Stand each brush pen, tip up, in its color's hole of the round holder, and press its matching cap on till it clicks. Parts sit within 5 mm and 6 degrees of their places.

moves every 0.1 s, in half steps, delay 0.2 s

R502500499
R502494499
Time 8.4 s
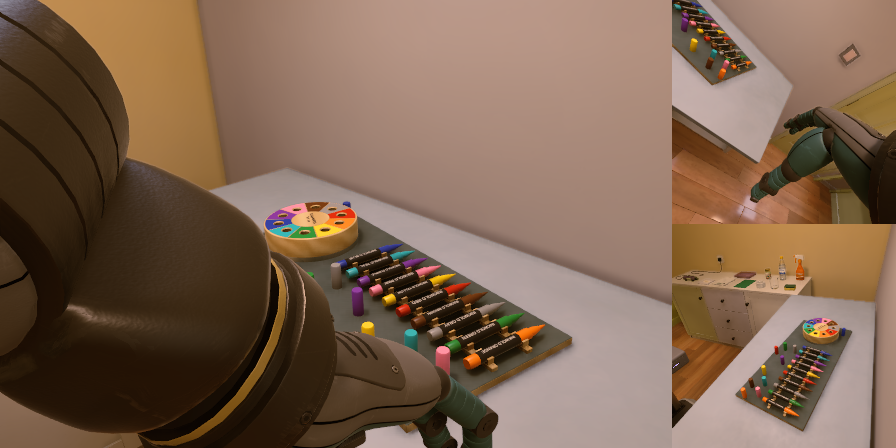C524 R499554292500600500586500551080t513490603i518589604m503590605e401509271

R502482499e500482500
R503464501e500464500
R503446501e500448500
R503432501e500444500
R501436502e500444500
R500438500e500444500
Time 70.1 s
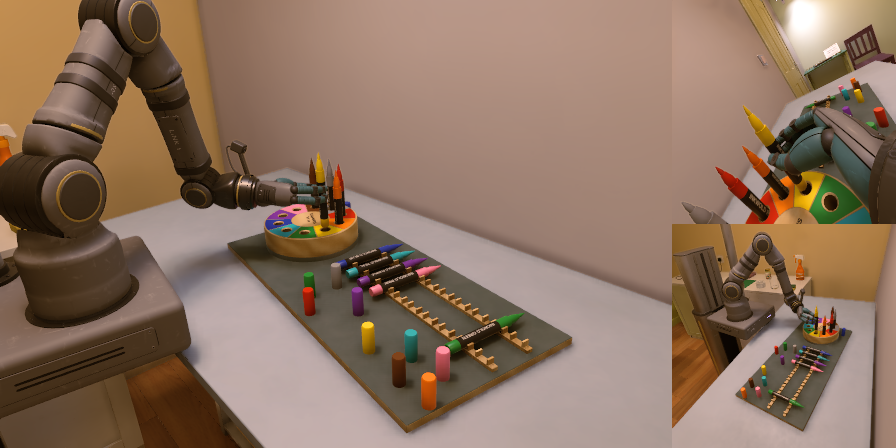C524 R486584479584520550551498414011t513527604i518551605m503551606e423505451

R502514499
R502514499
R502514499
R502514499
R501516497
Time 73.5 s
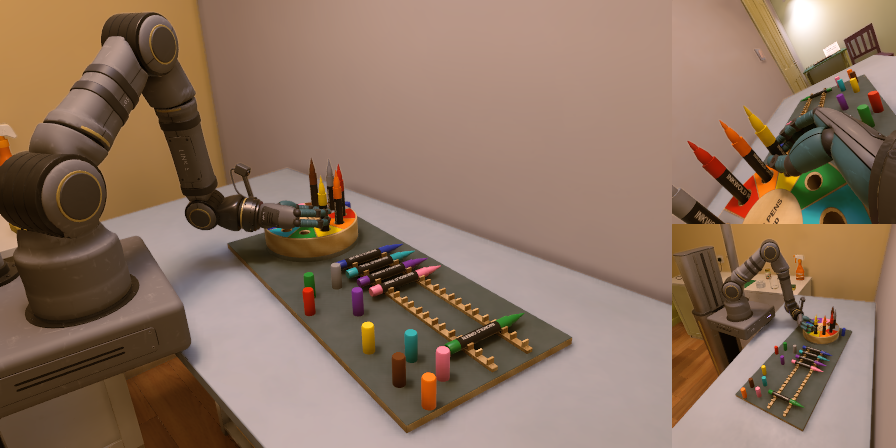C524 R486595479584521550552498414016t513525605i518554605m503553605e426513458

R480468467490500521500
R492468457487498531500
R508474448483498538500
R529486446480496542500
R542494447480496545500
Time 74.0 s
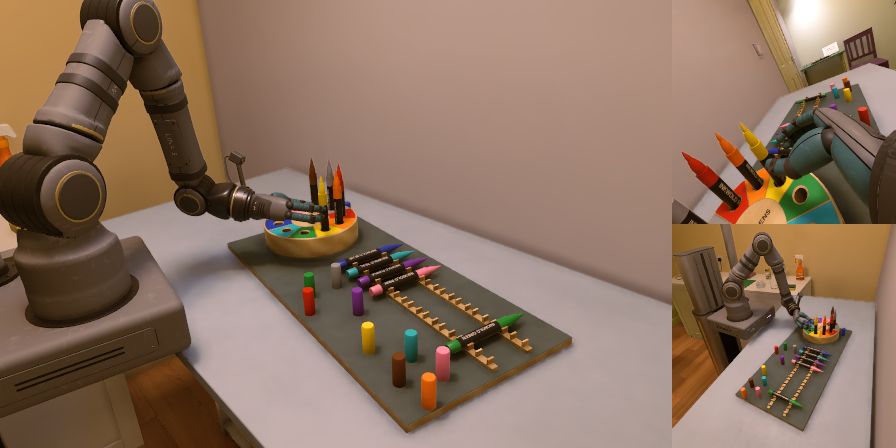C524 R483590474581533549552499415026t512520605i518559605m503559606e423505451

R551500451480496545500
R555504453479496548500
R557506456478496546500
R558508458481496547500
R558510461480496545500
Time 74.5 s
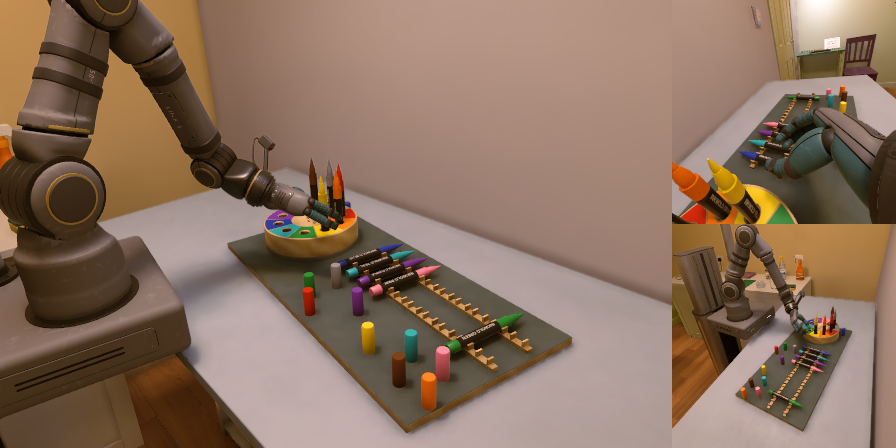C524 R492591464564563544554504416026t512520605i518559605m503559606e422495435

R561512461480496545500
R562514463480494545500
R563516464480494545500
R561516466480494545500
R561520466481494547500
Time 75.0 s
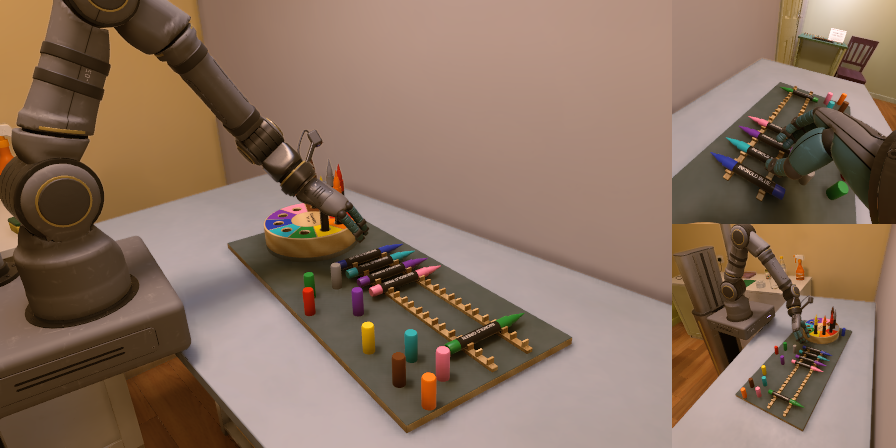C524 R503594456540585534553509416026t512520605i518559605m503559606e425495430

R560522467481494547500
R558526468481494547500
R556530469481494547500
R555534470479496548500
R551540472480496545500
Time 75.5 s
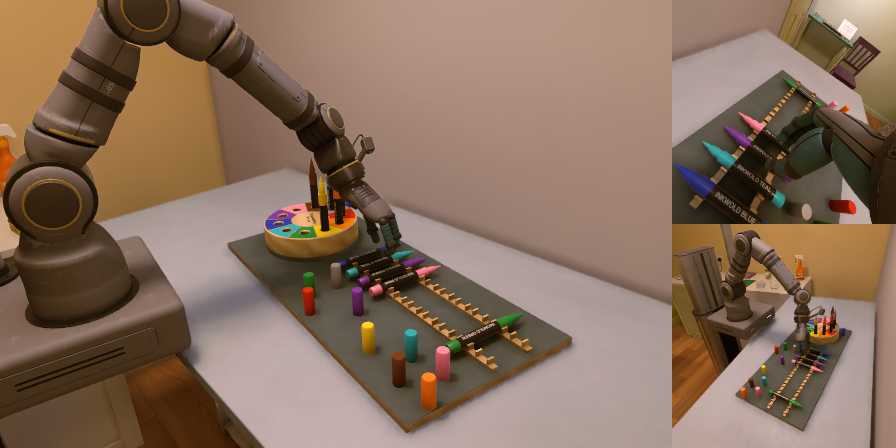C524 R514598449510597522553514416026t512520605i518559605m503559606e438500429

R545544477482496544500
R532542483486496536500
R521534488489496527500
R510520493494498516500
hold
